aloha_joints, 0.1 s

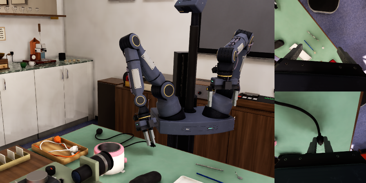R joints 68 18 25 140 47 4 -126, 296 -317 56, 37 20 -91, -50 87 0, 21. L joints -39 35 -3 78 -15 79 41, 445 -20 300, 0 0 -100, 0 100 0, 110. Torso joints 509. Camera 1625 -618 657, -96 16 -24, 16 99 2
[-0.682, 0.616, -0.052, 1.359, -0.254, 1.387, 0.712, 1.00, 1.190, 0.320, 0.429, 2.448, 0.827, 0.070, -2.207, 0.19, 0.509]

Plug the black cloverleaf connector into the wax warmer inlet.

[-0.682, 0.616, -0.052, 1.359, -0.254, 1.387, 0.712, 1.00, 1.447, 0.333, 0.632, 2.435, 0.936, -0.019, -2.148, 0.00, 0.508]
